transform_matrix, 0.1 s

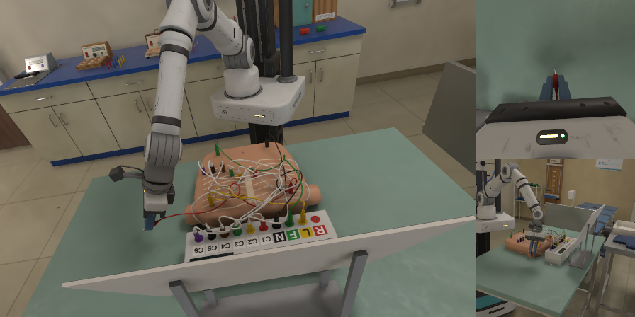R 739 34 866, 30 -33 -89, -74 -67 0, 11. Base. Camera 992 486 1374, -67 -41 -62, -42 90 -14
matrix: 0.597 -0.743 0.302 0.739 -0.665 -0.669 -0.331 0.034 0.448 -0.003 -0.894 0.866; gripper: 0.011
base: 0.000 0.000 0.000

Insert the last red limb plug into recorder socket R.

matrix: 0.481 -0.816 0.319 0.727 -0.753 -0.572 -0.327 0.049 0.449 -0.083 -0.890 0.922; gripper: 0.000
